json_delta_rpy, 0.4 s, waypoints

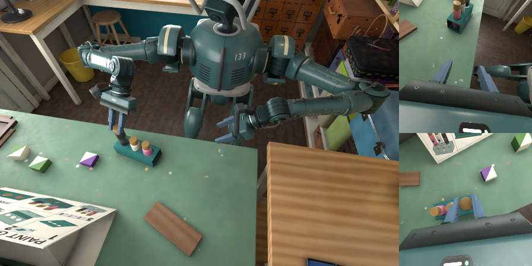R 416 -329 147, 53 -15 -83, -26 -97 1, 27. L 360 29 132, 3 -75 -67, -100 -3 -1, 60. Base. Camera 807 27 725, -59 -9 -81, -17 99 1

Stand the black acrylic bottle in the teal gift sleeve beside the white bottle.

{"right": {"position": {"x": 1.0, "y": -0.3, "z": -41.1}, "rotation": {"roll": 0.1, "pitch": 0.2, "yaw": 0.0}, "grip": 0.15}, "left": {"position": {"x": 0.0, "y": -0.2, "z": 0.0}}}
